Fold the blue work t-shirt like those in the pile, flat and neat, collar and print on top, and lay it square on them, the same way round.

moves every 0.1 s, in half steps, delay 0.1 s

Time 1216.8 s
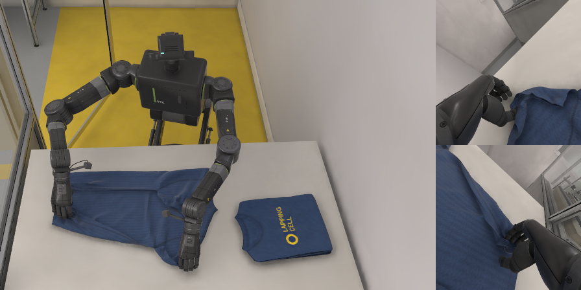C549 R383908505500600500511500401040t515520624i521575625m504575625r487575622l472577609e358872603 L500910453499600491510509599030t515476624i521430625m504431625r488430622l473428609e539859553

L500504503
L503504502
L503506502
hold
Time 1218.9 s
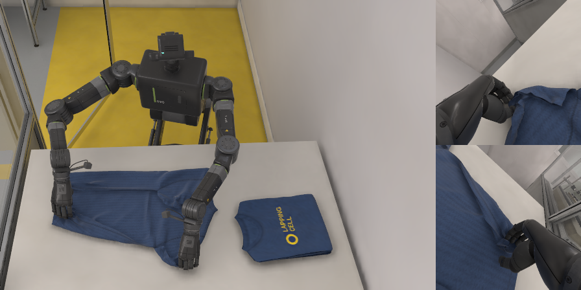C549 R383908505500600500511500401040t515520624i521575625m504575625r487575622l472577609e358872603 L500911453499600491510509599012t515467624i521439625m504442625r488443622l473440609e538860553

Lt500497500i500505500m500505500r500506500l500505500
Lt500496500i500505500m500506499r500506500l500505500
Li500505500m500506500r500506499l500505500
L503506502t500497501i500505500m500505500l500505500
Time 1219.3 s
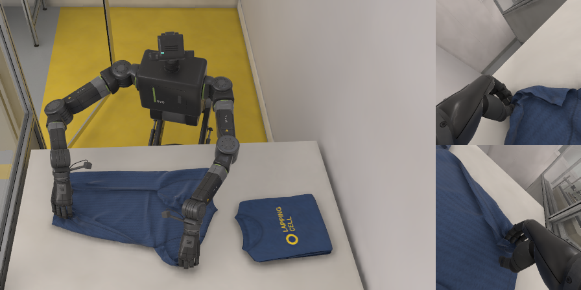C549 R383908505500600500511500401040t515520624i521575625m504575625r487575622l472577609e358872603 L500911453499600491510509599001t515463624i521444625m504449625r487450622l473446609e538860553

Lt500496501i500506500m500504500l500504500
Lt501495500i500506499
Lt501493499i500507498
Lt501492499
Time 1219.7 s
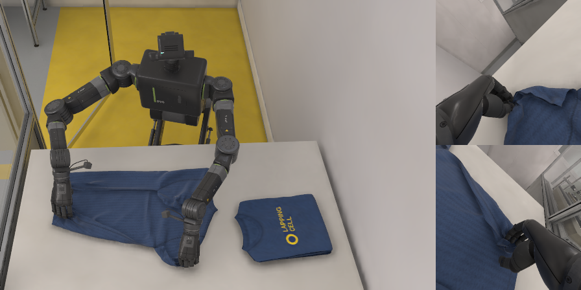C549 R383908505500600500511500401040t515520624i521575625m504575625r487575622l472577609e358872603 L500911453499600491510509599000t514461625i521448626m504453626r487453621l473451609e538860553

Lt502485495i499508497m501504498
Lt503473488i498515494m501507496
Lt505464481i497521490m501510494
hold
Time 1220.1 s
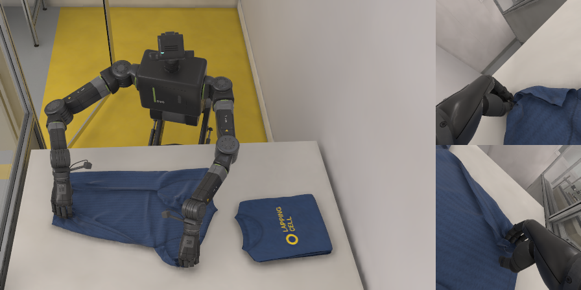C549 R383908505500600500511500401040t515520624i521575625m504575625r487575622l472577609e358873603 L500911453499600491510509599000t515457624i524449626m504453625r487453621l473451609e538860553

hold
hold
L505506504
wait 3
L503508502
hold
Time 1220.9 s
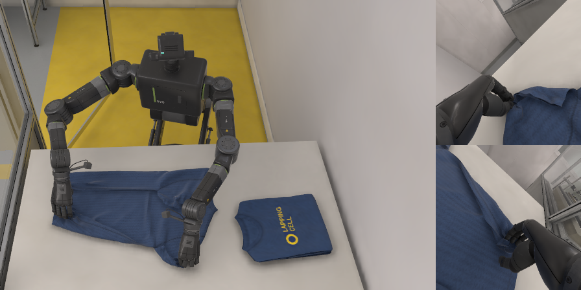C549 R383908505500600500511500401040t515520624i521575625m504575625r487575622l472577609e358872603 L500911453499600491510509599000t515456624i522449626m507453625r487453621l473451609e538860553

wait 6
L505506504
hold
hold
R503498502t500503500i500498500m500498500r500497500l500497500
R503500502t500505500i500496500m500495500r500495500l500494500
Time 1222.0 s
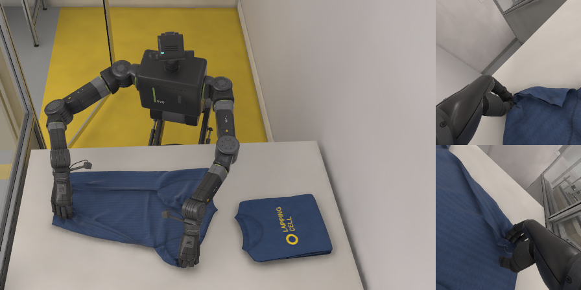C549 R383908505500600500511500401040t515520624i521574625m504575625r487575622l472577609e358873603 L500911453499600491510509599000t515456624i522449626m507453625r487453621l473451609e538861553

R504502501t500505500r500495500
Rt500504500i500496500m500495500r500495500l500495500
R504502501t500504500i500496500m500495500r500495500l500495500
Rt500504500i500496500m500495500r500495500l500495500
